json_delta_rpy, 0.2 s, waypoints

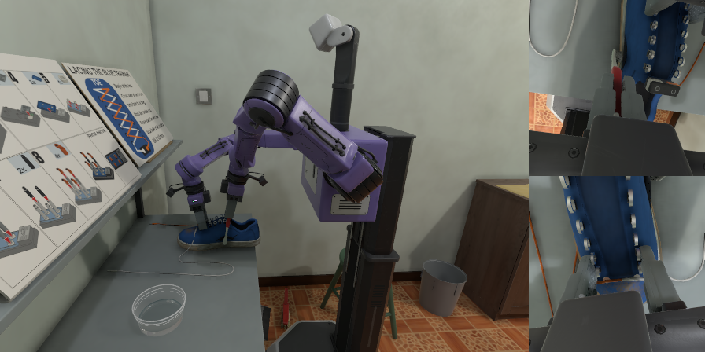R 497 -35 84, -18 -2 -98, -10 100 0, 47. L 397 22 149, 21 -8 -97, 8 -99 10, 9. Base. Camera 321 885 567, -4 -95 -31, -100 4 2

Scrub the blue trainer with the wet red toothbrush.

{"right": {"position": {"x": 0.0, "y": 0.1, "z": -6.0}, "rotation": {"roll": -0.1, "pitch": 0.1, "yaw": 0.0}, "grip": 0.40}, "left": {"position": {"x": -19.2, "y": -1.6, "z": 0.1}, "rotation": {"roll": -0.2, "pitch": 5.0, "yaw": -6.0}, "grip": 0.00}}
